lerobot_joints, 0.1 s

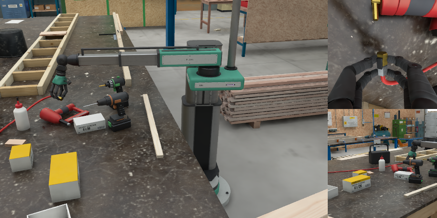R joints 89 221 234 8 -77 -59, 107 -987 61, 14 -21 -97, 84 -49 23, 15, tips 19 -16 145, 18 16 144, -18 15 144, -18 -16 146. Torso joints 819. Camera 1999 -377 856, -90 4 -43, 4 100 0
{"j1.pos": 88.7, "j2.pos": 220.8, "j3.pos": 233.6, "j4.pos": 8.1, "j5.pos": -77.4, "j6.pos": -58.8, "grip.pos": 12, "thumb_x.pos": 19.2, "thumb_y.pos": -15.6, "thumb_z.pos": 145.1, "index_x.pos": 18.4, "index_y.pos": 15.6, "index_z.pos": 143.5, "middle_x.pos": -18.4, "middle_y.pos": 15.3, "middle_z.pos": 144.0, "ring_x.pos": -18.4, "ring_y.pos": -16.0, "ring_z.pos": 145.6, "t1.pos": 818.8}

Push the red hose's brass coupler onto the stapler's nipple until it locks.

{"j1.pos": 88.7, "j2.pos": 220.0, "j3.pos": 232.7, "j4.pos": 8.4, "j5.pos": -77.0, "j6.pos": -58.9, "grip.pos": 0, "thumb_x.pos": 19.2, "thumb_y.pos": 14.3, "thumb_z.pos": 128.0, "index_x.pos": 17.4, "index_y.pos": -23.5, "index_z.pos": 119.5, "middle_x.pos": -19.4, "middle_y.pos": -22.8, "middle_z.pos": 121.1, "ring_x.pos": -17.4, "ring_y.pos": 26.3, "ring_z.pos": 116.6, "t1.pos": 794.7}
